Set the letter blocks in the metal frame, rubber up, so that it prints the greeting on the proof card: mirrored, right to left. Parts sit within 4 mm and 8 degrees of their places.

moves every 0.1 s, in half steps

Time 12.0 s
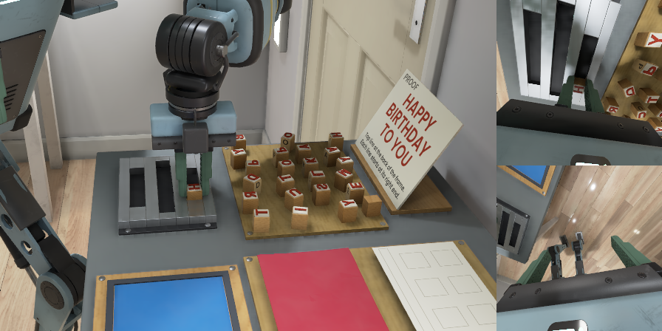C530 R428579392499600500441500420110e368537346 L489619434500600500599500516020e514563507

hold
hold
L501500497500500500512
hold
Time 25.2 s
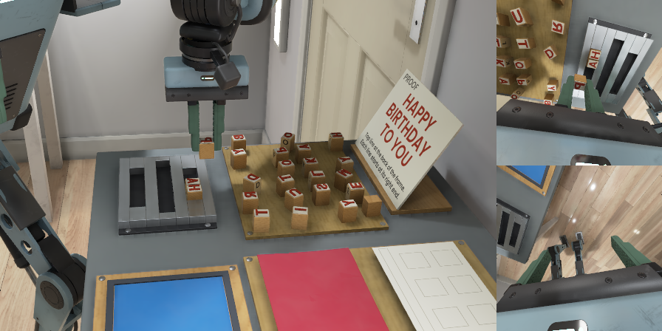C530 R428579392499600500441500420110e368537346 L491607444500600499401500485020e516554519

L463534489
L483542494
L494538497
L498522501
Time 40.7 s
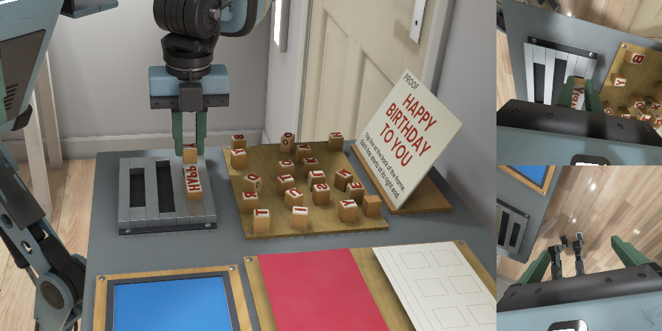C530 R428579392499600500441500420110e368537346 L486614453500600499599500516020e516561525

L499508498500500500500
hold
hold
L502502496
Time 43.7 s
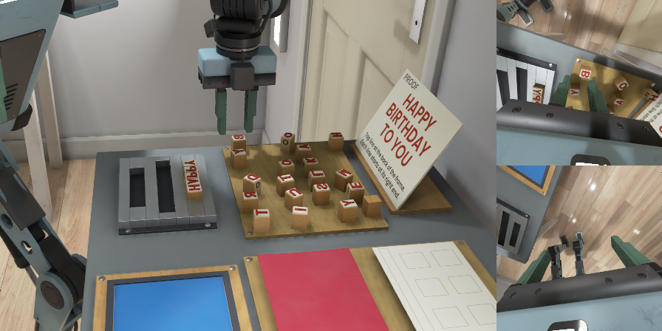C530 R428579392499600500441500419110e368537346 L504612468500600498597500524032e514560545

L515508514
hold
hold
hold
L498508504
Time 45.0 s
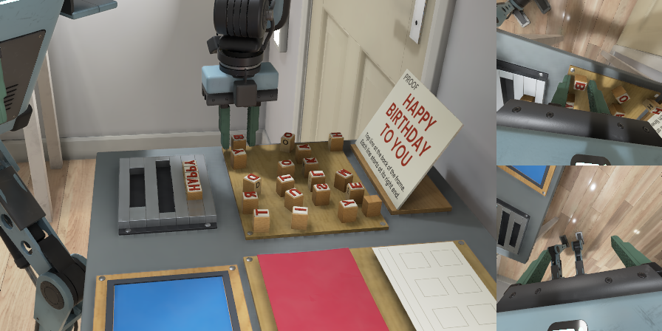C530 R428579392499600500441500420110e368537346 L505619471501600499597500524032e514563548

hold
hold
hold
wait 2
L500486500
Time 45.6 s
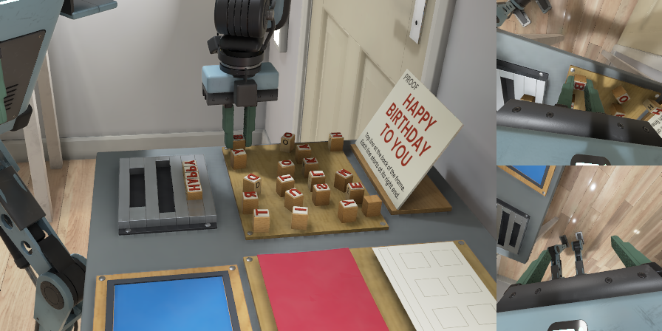C530 R428579392499600500441500420110e368537346 L505619471500600499597500524020e513563548

L500470500
L499456498
L498452497502498499500
L498460492502488499500
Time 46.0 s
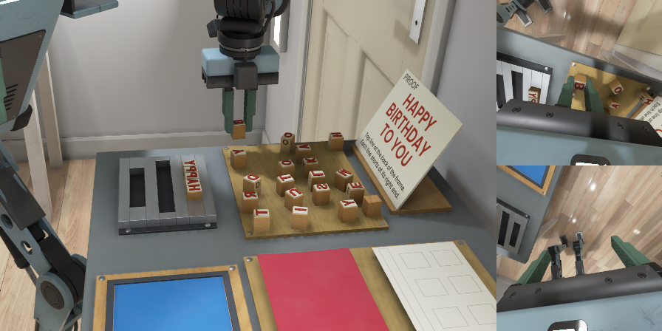C530 R428579392499600500441500420110e368537346 L505611470500600499597500525020e514560548

L495474487500474500500
L489488477500452500500e506488474
L483494466500432500500e508488465
L477498456500414500500e509494451
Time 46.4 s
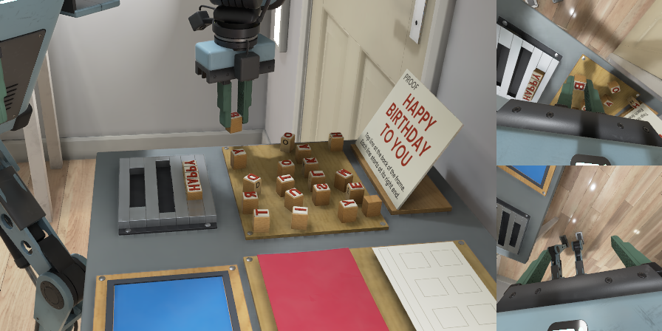C530 R428579392499600500441500420110e368537346 L502607465501600499583500555020e515557542

L472500452500404500500e507496445
L471498450500400500500e505494441
L471498450500398500500e504494442
L474500451498400501500e501494446
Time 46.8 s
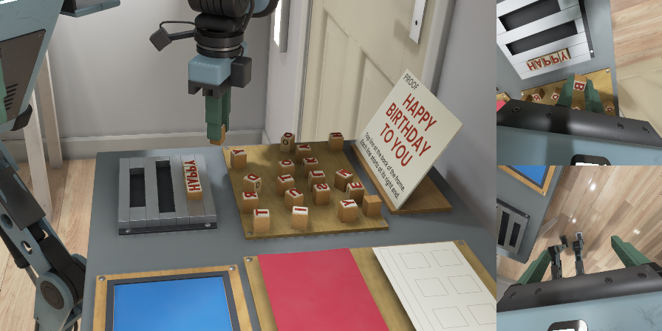C530 R428579392499600500441499420110e368537346 L496607455500600500526500597020e516556530

L473498449498398501500e498494441
L473500449500398500500e497492444
L473500449500398500500
L473500449500398500500
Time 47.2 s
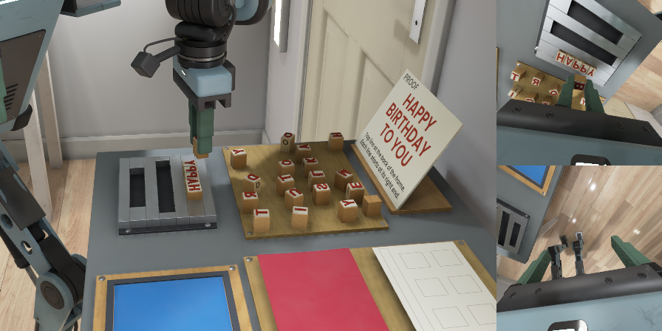C530 R428579392499600500441500420110e368537346 L490607444500600499453501588020e515555517

L472502452500398500500
L472502452500398500500e487492443
L474502451500400500500e486490444
L476500454500408500500e486490452
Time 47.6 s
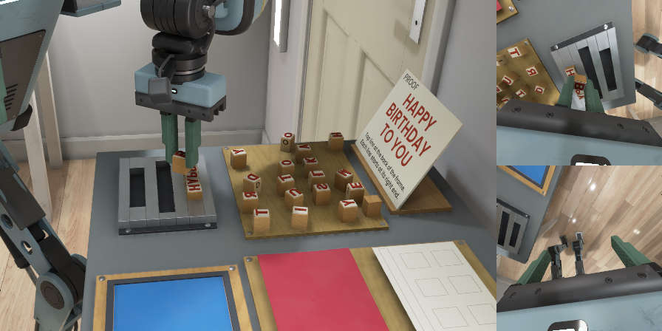C530 R428579392499600500441500419110e368537346 L484607433500600500405500533020e513554505

L479502459497420499500
L484514472497442499500
L489530485500462500500
L496534493500480500500
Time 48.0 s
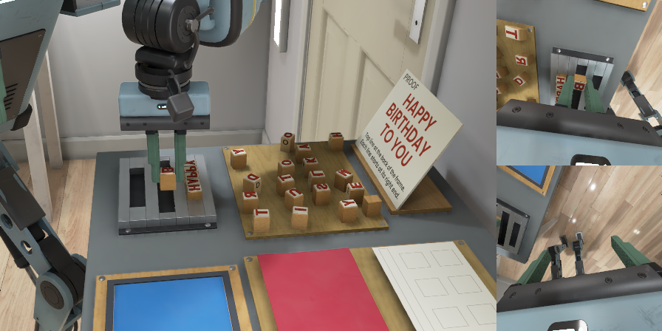C530 R428579392499600500441500419110e368537346 L481610427500600499401500488020e511555498

L497536495
L499522498
L500508500
hold
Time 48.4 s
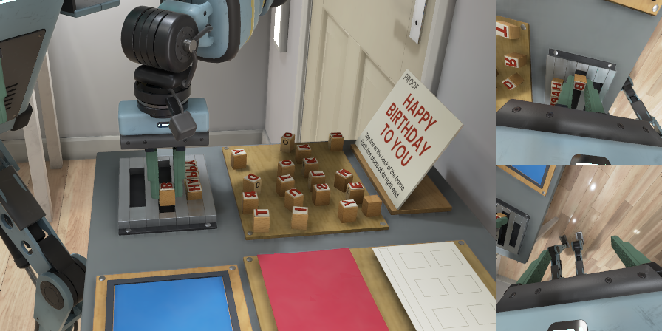C530 R428579392499600500441500420110e368537346 L481615426500600499401500485020e511557498

hold
L499504498
L500508496
L500512496
L501514497
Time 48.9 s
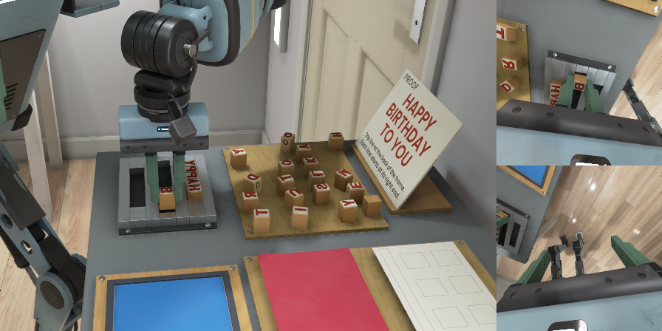C530 R428579392499600500441500420110e368537346 L481617426500600499401500485020e511558497

L501516497
L500514496
L500510496
L499508498
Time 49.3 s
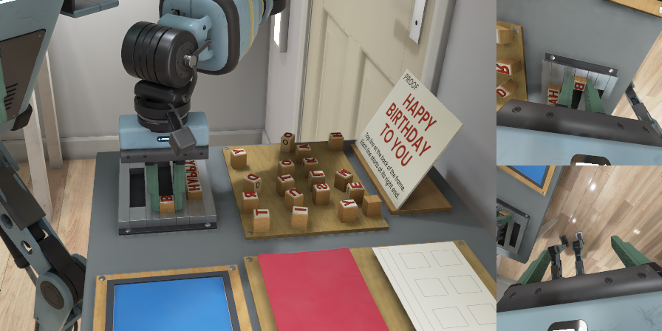C530 R428579392499600500441500420110e368537346 L481620425500600499401500485020e510560496

L500504500
hold
hold
L500502500501500502512
hold
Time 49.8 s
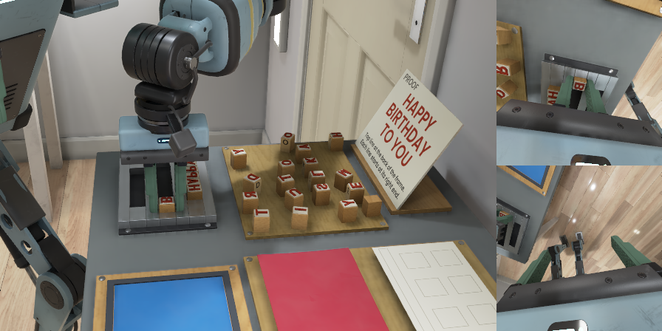C530 R428579392499600500441500420110e368537346 L480620425500600499401500485030e510560496

hold
hold
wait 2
L503484501
L504466500e500476500
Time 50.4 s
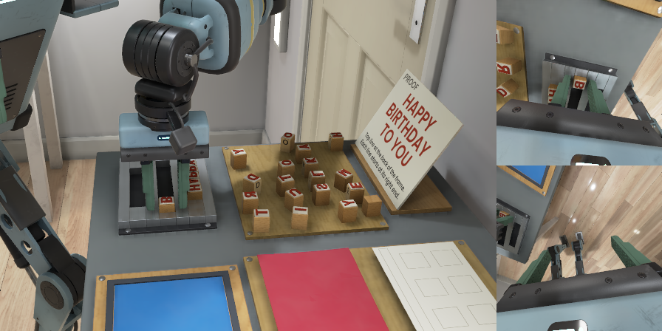C530 R428579392499600500441500420110e368537346 L481618425500600499401500485032e510560496

L513454499
L529458497500504500500
L551470496500508500500
L570486494500512500500
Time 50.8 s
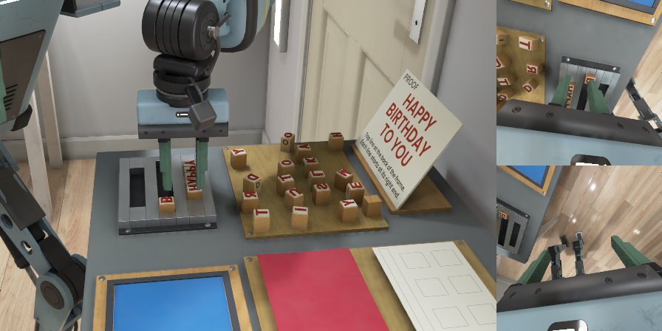C530 R428579392499600500441500420110e368537346 L489610424500600499401500489032e511555498

L587494494500514500500
L597498492500516500500
L603500491500518500500e501498506
L599504491500518500500
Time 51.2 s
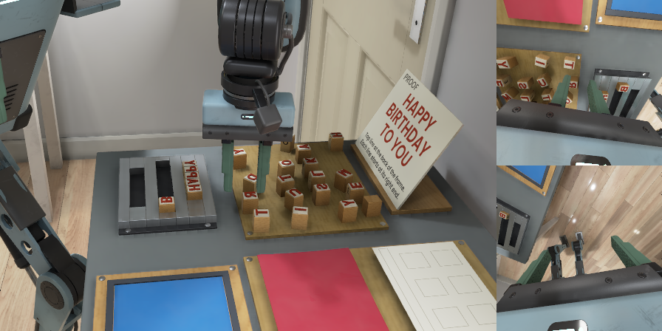C530 R428579392499600500441500420110e368537346 L510609422499600499400499501032e512556500

L590506492501514497500
L578510494501512497500
L557512495499510498500
L537514497500508500500
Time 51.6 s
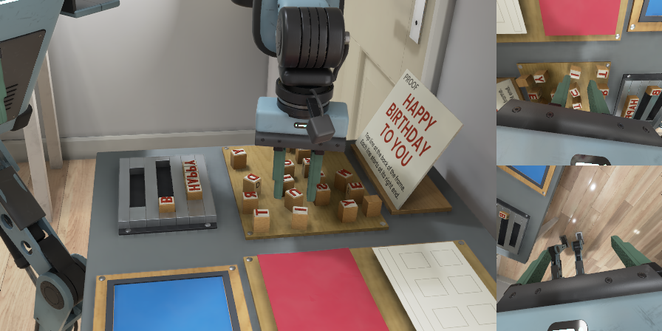C530 R428579392499600500441500419110e368537346 L525612421500600499400500510032e511557498

L518510499
hold
hold
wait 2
L501508495
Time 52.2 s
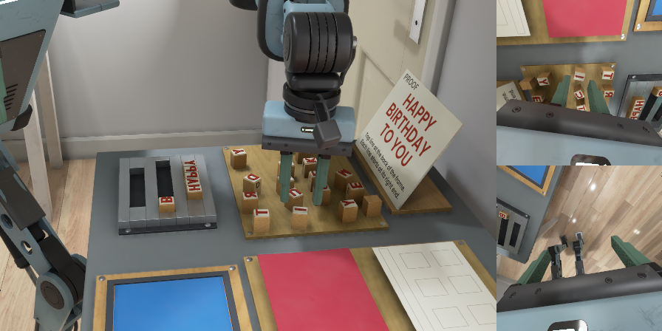C530 R428579392499600500441500420110e368537346 L526612421500600499401500511032e511558497

L501518490
L500526493500498500500
L500526496
L499522498
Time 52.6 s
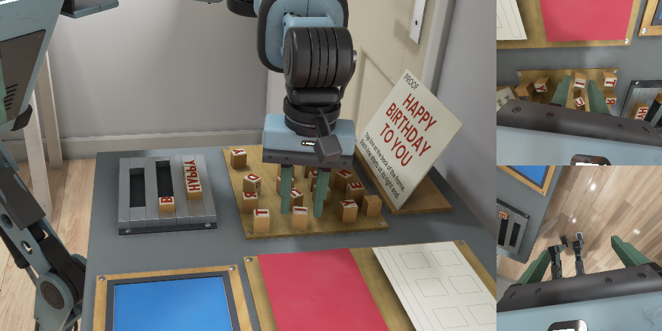C530 R428579392499600500441500420110e368537346 L526617420500600500400500509032e510561495

L500514500
L500506500
hold
L500500500500500500468
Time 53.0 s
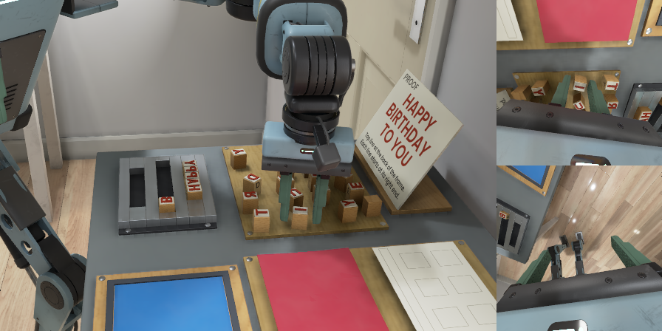C530 R428579392499600500441500420110e368537346 L526619420500600499400500510032e510562495

hold
hold
hold
hold
hold
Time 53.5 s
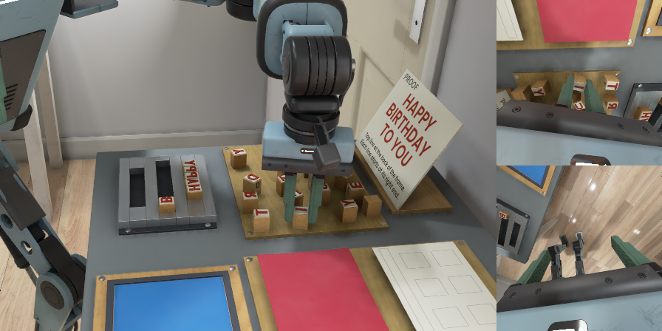C530 R428579392499600500441500420110e368537346 L526619420500600499400500510020e510562495

L500486500
L500470500e500478504
L500456500
L496452500
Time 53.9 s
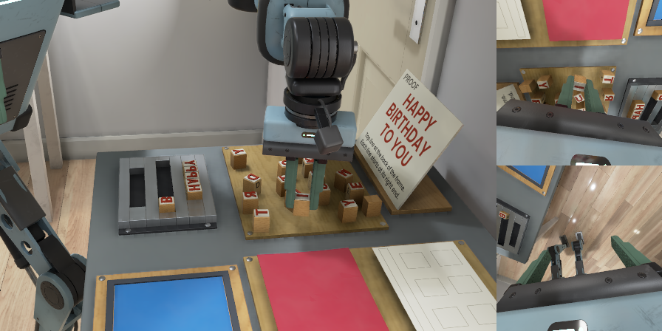C530 R428579392499600500441500420110e368537346 L526612420500600499400500510020e510558496

L487460501500498500500
L474474506500496500500
L451486512500492500500
L429492518500488500500
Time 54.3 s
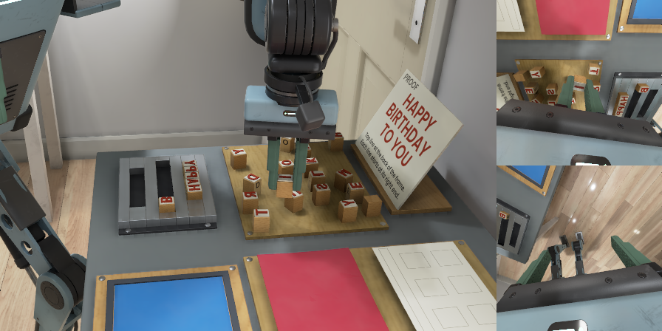C530 R428579392499600500441500420110e368537346 L518607422500600499400500505020e511555498

L411496522500486500500e508490525
L401496525500484500500e506486522
L394498525501484502500
L396498524501484502500
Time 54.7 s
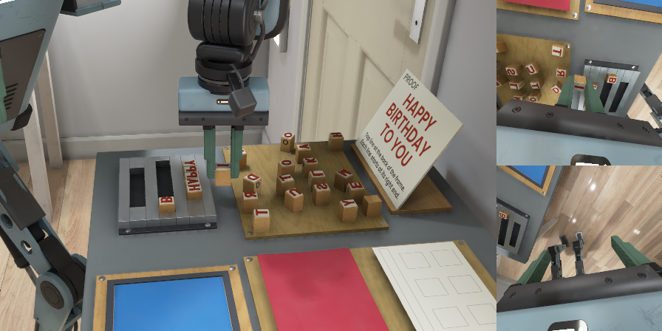C530 R428579392499600500441500420110e368537346 L497606427501600499400501494020e512553503

L406500522501486502500
L421504518499488503500
L441518514499490503500e498504492
L464532509500494500500e499508494
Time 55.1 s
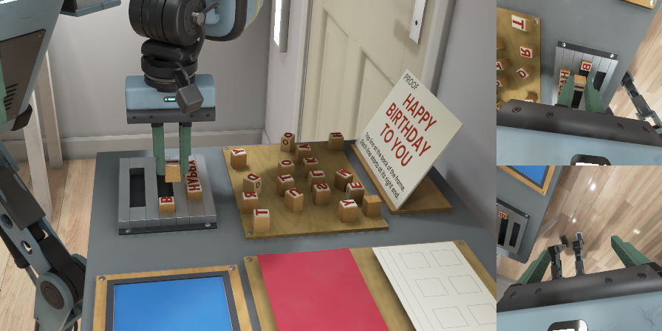C530 R428579392499600500441500420110e368537346 L481609430500600499401500485020e512554502

L482540506e500516496
L491538501e500520496
L497524499e500510500
Le500502500
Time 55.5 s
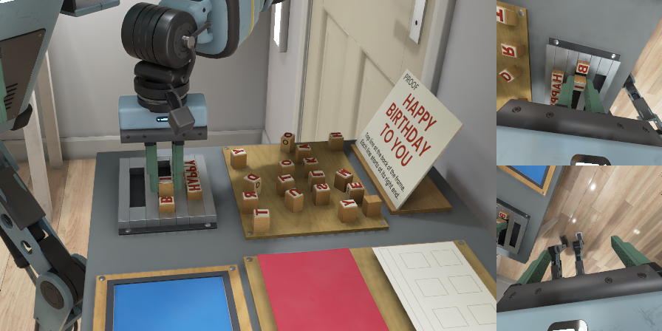C530 R428578392499600500441500420110e368537346 L480615431500600499401500485020e512557501

L500500500
hold
hold
hold
L501502497500498500500
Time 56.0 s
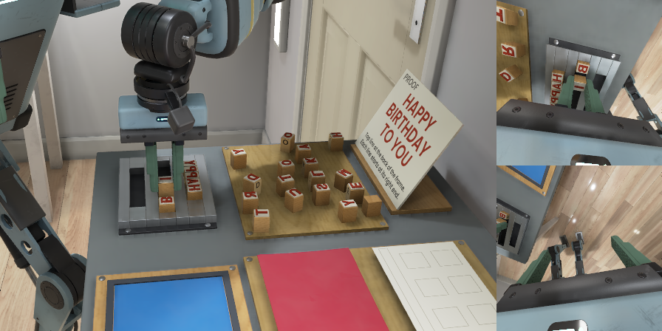C530 R428579392499600500441500420110e368537346 L480615431500600499401500485020e512557501

L500506493
L500512493
L500514496
L501516497
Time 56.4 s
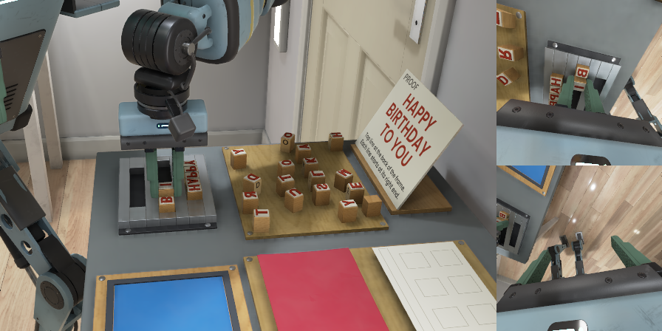C530 R428579392499600500441500420110e368537346 L480617429500600499401500484020e512558500

L501514495
L500510496
L501506497
L501506497
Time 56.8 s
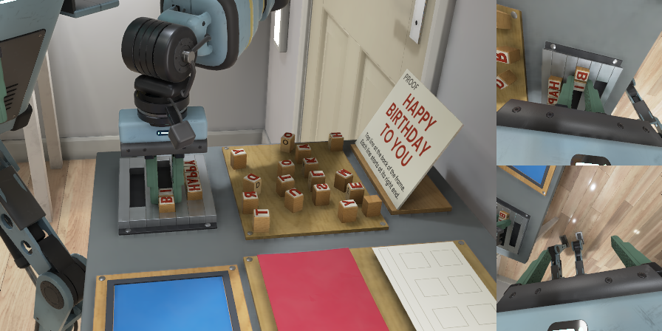C530 R428579392499600500441500419110e368537346 L480620429500600500401500484020e512559499

hold
hold
hold
L501502497500498500512
hold
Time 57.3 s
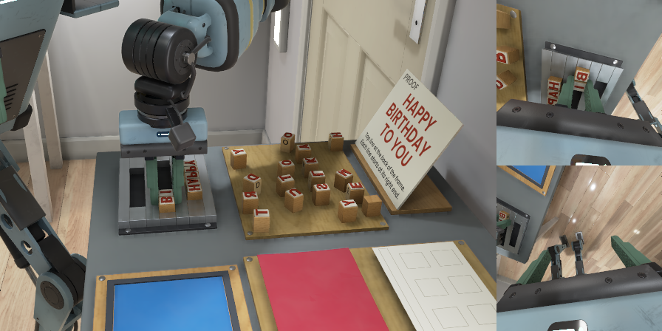C530 R428579392499600500441500420110e368537346 L480620429500600500401500484020e512559499

hold
hold
hold
hold
hold
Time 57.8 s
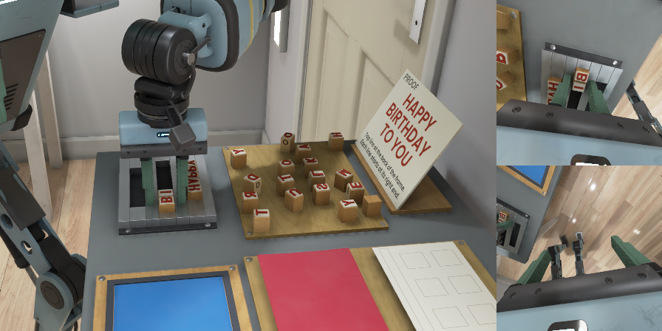C530 R428579392499600500441500420110e368537346 L480620429500600500401500483032e512559499

hold
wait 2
L502482499
L503464498
L517454497500502500500
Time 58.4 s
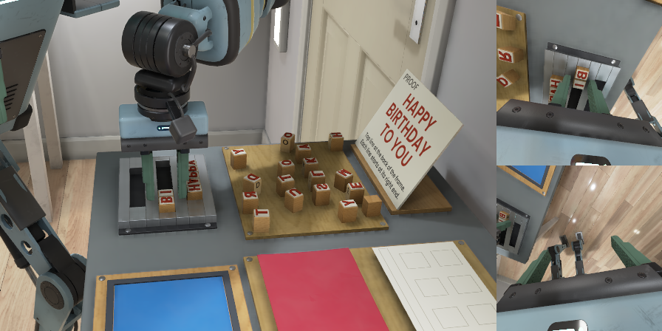C530 R428579392499600500441500420110e368537346 L480616429500600500401500483032e512558499

L536458498
L562472496500502500500
L587488494500504500500e506494518
L595500493500504500500e505496516
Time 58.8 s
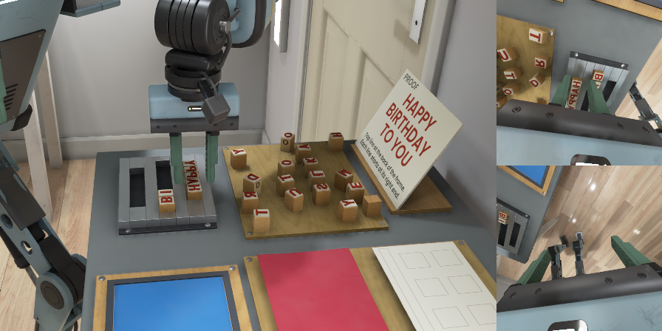C530 R428579392499600500441500420110e368537346 L493610428500600499401500485032e512555503

L594506494500504500500
L571512496
L547516498500502500500
L524510498
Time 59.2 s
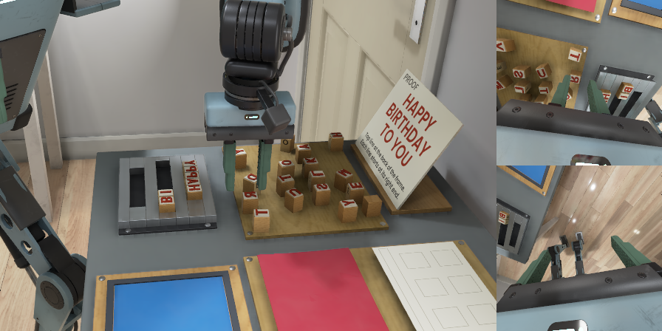C530 R428579392499600500441500419110e368537346 L508612427499600500401499488032e513556504

hold
hold
hold
hold
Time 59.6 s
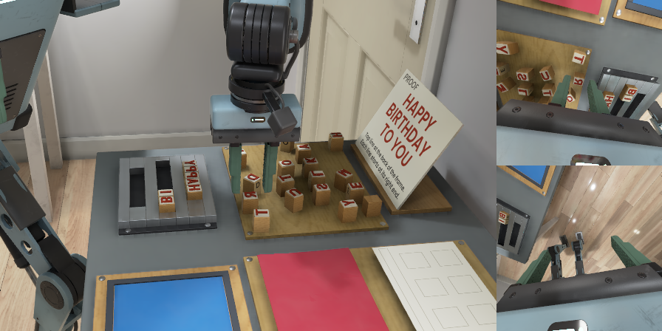C530 R428579392499600500441500420110e368537346 L509612427500600499401500488032e513557504

L500508500
L500518500500502500500
L500526500
L500526500
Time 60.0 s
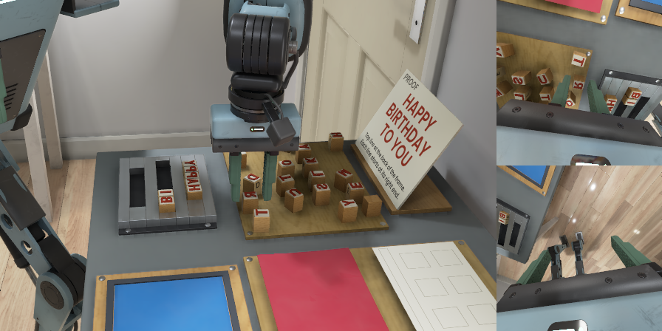C530 R428579392499600500441500420110e368537346 L509616427500600499401500489032e513558504

L500522500
L500514500
L500508500
hold
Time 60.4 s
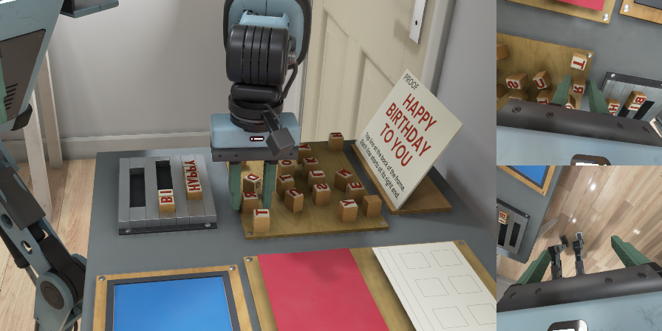C530 R428579392499600500441500420110e368537346 L509619427500600499401500489032e513560504

hold
L500498500500500500468
hold
L500500500
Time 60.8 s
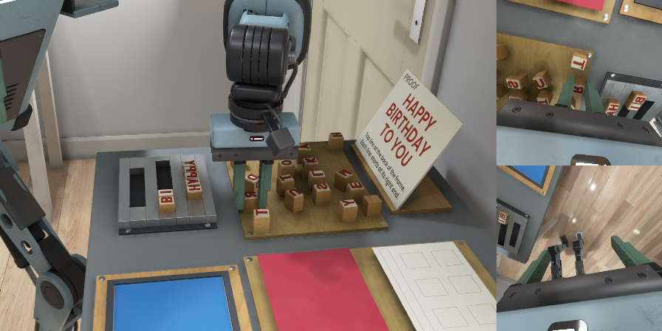C530 R428579392499600500441500420110e368537346 L509619427500600499401500489020e513560504

hold
hold
hold
L500486500
L500470500
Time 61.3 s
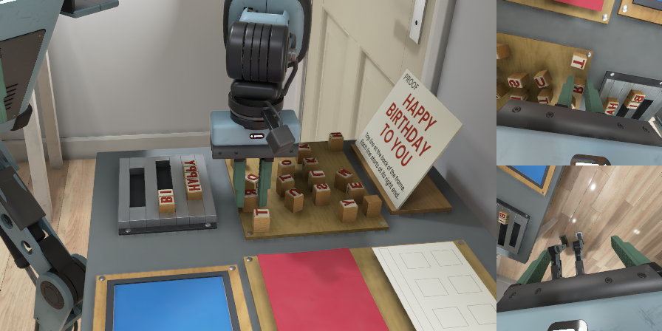C530 R428579392499600500441500420110e368537346 L509617427500600499401500489020e513560504

L498456501
L498452501500502500500e499468503
L496460500500512500500e499474503
L492474502500528500500e500486504
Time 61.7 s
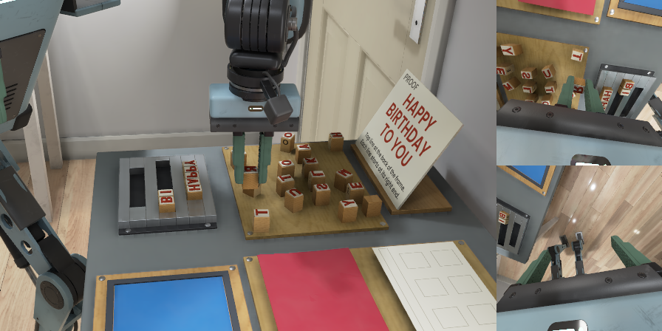C530 R428579392499600500441500420110e368537346 L509608427500600499400500495020e513554504

L484488505500550500500
L478492506500568500500
L470496508500586500500
L467498510500596500500e501500506
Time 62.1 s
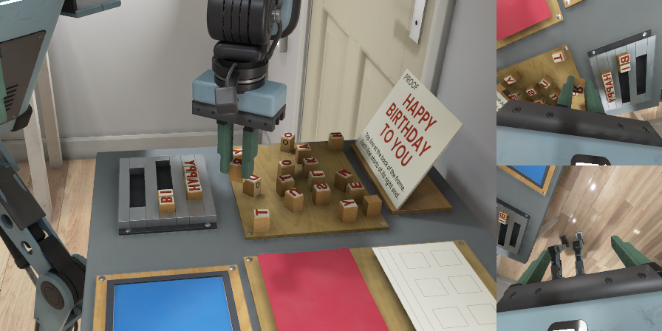C530 R428579392499600500441500420110e368537346 L503607428500600499412501548020e513555505

L467500510500600500500e501498506
L467500510500602500500e501498506
L465500511501602502500e501504502
L465496511501604502500e500500500
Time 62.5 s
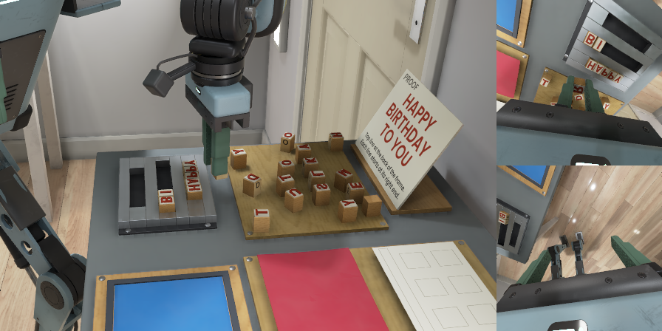C530 R428579392499600500441500420110e368537346 L496607431500600499469501595020e513554506

L465500511500602500500
L467498510498602501500
L465502511500602500500
L467500510500604500500e500498500
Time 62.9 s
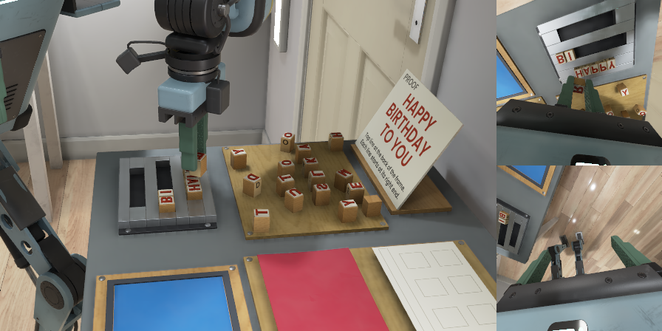C530 R428579392499600500441500420110e368537346 L488607433500600499543501590020e514556507

L466500508500604500500
L466500508500602500500
L468502509500590500500
L473504509501580502500
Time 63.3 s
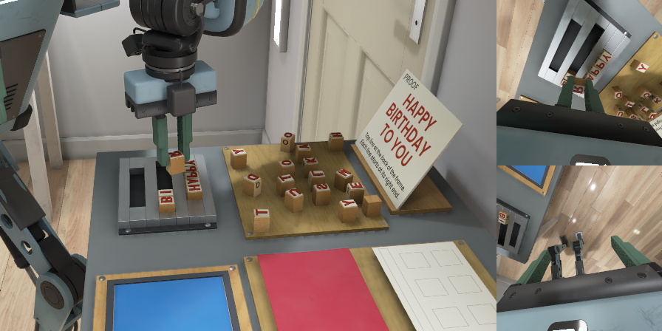C530 R428579392499600500441500420110e368537346 L481607435500600499592500540020e513556506

L481518507501560502500e500504500
L489530504500538500500e501512502
L494538501498518501500e501520502
L497538502
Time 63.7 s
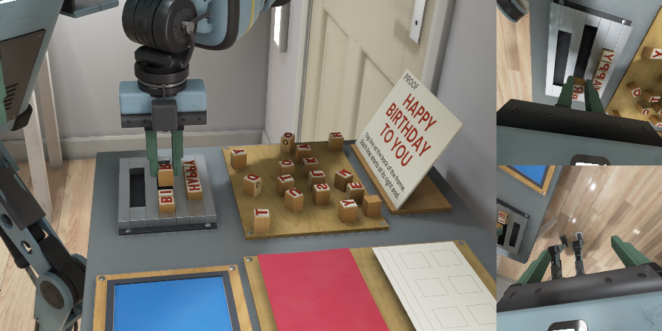C530 R428579392499600500441500420110e368537346 L479613436500600499599501516020e513559505

L500522500
L500508500500500500500
L500500500
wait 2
L499502498
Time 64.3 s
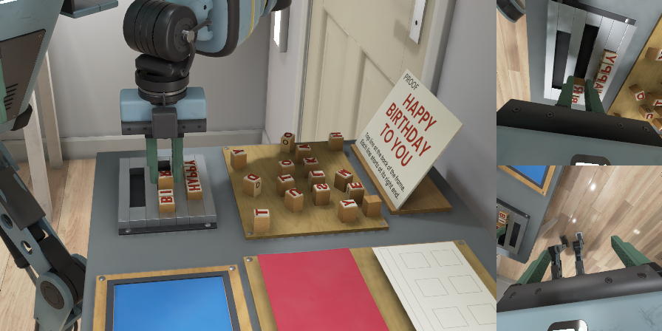C530 R428579392499600500441500420110e368537346 L479615436499600499599501516020e513561506

L499506498
L499512498
L501514497
L500514496
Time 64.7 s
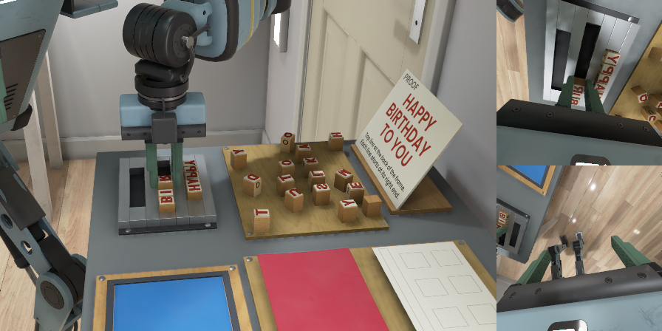C530 R428579392499600500441500420110e368537346 L479617435500600499599501516020e513562505

L500514496
L500512496
L501508497
hold
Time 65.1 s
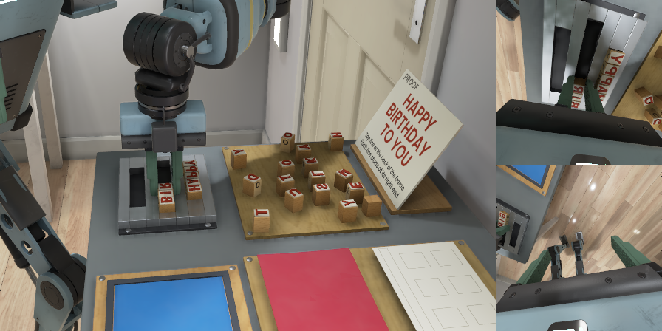C530 R428579392499600500441500419110e368537346 L479620435500600499599501516020e513563504

hold
L500500500500500500512
hold
hold
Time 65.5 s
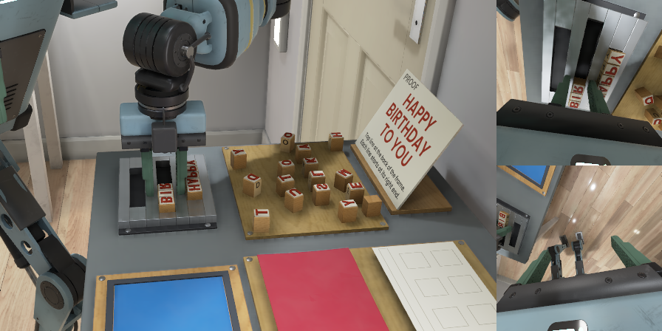C530 R428579392499600500441500420110e368537346 L479620435500600499599501516032e513563504

hold
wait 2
L502482499
L503464498
L516456500499498498500
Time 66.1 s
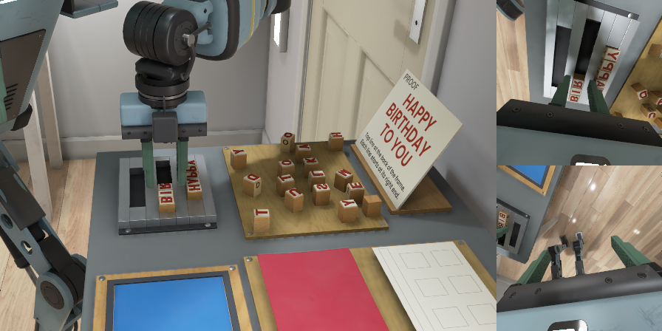C530 R428579392499600500441500420110e368537346 L480615434500600499599500516032e513562504

L535460505500494500500
L564472507500490500500
L588484509500488500500
L611494512502484499500e508492537
